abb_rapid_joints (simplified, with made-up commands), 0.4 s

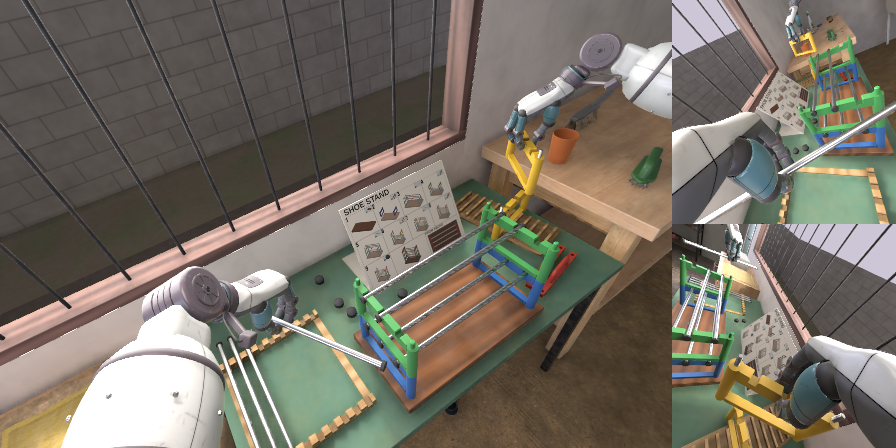R joints 64 59 -37 86 93 -74 -39, 730 -416 357, 3 2 -100, 59 81 4, 12, tips 21 41 153, 34 74 155, 9 75 154. L joints 81 75 -74 99 109 -55 -43, 644 411 315, 2 -2 -100, -54 84 -3, 8, tips 21 -44 153, 34 -72 154, 9 -72 154. Torso joints 542. Base. Camera 211 444 918, 68 -30 -67, -51 -85 -13
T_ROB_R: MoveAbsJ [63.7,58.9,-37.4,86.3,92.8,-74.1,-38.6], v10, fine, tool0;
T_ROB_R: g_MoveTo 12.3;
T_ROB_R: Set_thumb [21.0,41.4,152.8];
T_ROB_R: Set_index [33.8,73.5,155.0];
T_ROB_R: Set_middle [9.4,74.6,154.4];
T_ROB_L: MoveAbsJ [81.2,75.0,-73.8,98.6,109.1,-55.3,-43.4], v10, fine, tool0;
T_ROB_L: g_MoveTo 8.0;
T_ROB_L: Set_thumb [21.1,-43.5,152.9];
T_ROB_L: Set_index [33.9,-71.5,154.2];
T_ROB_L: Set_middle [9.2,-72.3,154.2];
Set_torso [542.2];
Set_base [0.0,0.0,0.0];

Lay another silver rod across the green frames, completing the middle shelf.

T_ROB_R: MoveAbsJ [64.9,61.1,-37.0,91.2,102.5,-83.7,-49.7], v200, fine, tool0;
T_ROB_R: g_MoveTo 0.0;
T_ROB_R: Set_thumb [22.2,52.5,149.5];
T_ROB_R: Set_index [32.6,66.9,152.9];
T_ROB_R: Set_middle [9.0,70.2,152.6];
T_ROB_L: MoveAbsJ [84.6,76.1,-74.8,115.0,88.0,-50.6,-5.1], v300, fine, tool0;
T_ROB_L: g_MoveTo 0.0;
T_ROB_L: Set_thumb [22.3,-55.1,149.5];
T_ROB_L: Set_index [32.8,-65.7,152.2];
T_ROB_L: Set_middle [8.7,-67.3,151.6];
Set_base [0.0,0.1,0.0];
